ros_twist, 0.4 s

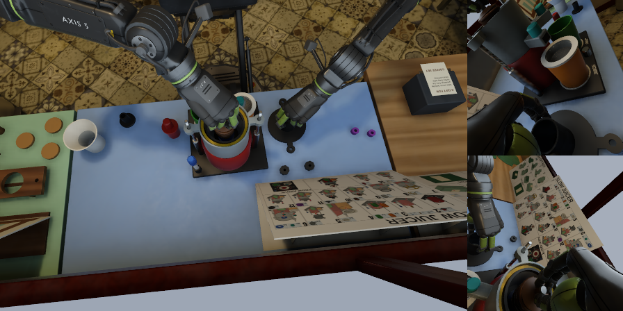R 479 -3 1013, 0 1 -100, 68 73 1, 5, tips 15 36 125, 24 56 125, 6 56 125, -10 43 56, -22 42 51. L 418 199 831, -1 0 -100, -44 90 0, 45, tips 15 -16 124, 24 -76 126, 6 -76 125, -10 -42 56, -22 -41 51. Base. Camera 722 1 1513, -29 2 -96, 13 99 -2

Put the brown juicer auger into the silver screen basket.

right_twist: {linear: {x: 0.000, y: 0.001, z: -0.026}, angular: {x: 0.00, y: 0.00, z: 0.00}}
right_gripper: {position: 0.000}
right_thumb: {thumb_x: 0.000, thumb_y: 0.000, thumb_z: 0.000}
right_index: {index_x: 0.000, index_y: 0.000, index_z: 0.000}
right_middle: {middle_x: 0.000, middle_y: 0.000, middle_z: 0.000}
right_ring: {ring_x: 0.000, ring_y: 0.000, ring_z: 0.000}
right_little: {little_x: 0.000, little_y: 0.000, little_z: 0.000}
left_twist: {linear: {x: 0.000, y: 0.000, z: 0.000}, angular: {x: 0.00, y: 0.00, z: 0.00}}
left_gripper: {position: 0.030}
left_thumb: {thumb_x: 0.000, thumb_y: 0.000, thumb_z: 0.000}
left_index: {index_x: 0.000, index_y: 0.000, index_z: 0.000}
left_middle: {middle_x: 0.000, middle_y: 0.000, middle_z: 0.000}
left_ring: {ring_x: 0.000, ring_y: 0.000, ring_z: 0.000}
left_little: {little_x: 0.000, little_y: 0.000, little_z: 0.000}
cmd_vel: {linear: {x: 0.000, y: 0.000}, angular: {z: 0.000}}
